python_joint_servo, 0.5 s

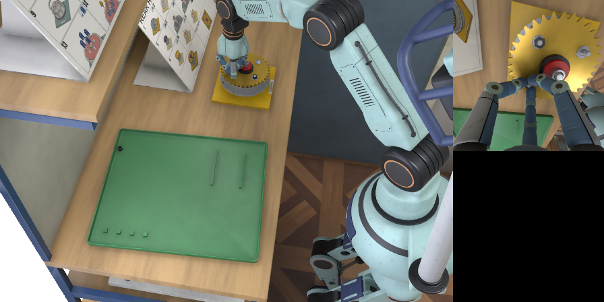R joints 36 36 79 5 59 161, 461 -346 93, 0 0 -100, -94 33 0, 7, tips 0 -12 146, 12 0 146, -6 9 145. Torso joints 274. Base. Camera 290 795 1255, 9 -59 -81, -98 -17 1
arm.servo_j([0.636, 0.628, 1.374, 0.094, 1.028, 2.802])
arm.gripper.move(0.007)
arm.move_thumb(0.000, -0.012, 0.146)
arm.move_index(0.012, 0.000, 0.146)
arm.move_middle(-0.006, 0.009, 0.145)
torso.move(0.274)
base.move(0.000, 0.000, 0.000)

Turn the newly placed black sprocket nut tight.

arm.servo_j([0.635, 0.626, 1.375, 0.098, 1.027, 2.892])
arm.gripper.move(0.013)
arm.move_thumb(0.001, 0.007, 0.136)
arm.move_index(-0.012, -0.005, 0.132)
arm.move_middle(0.008, -0.012, 0.130)
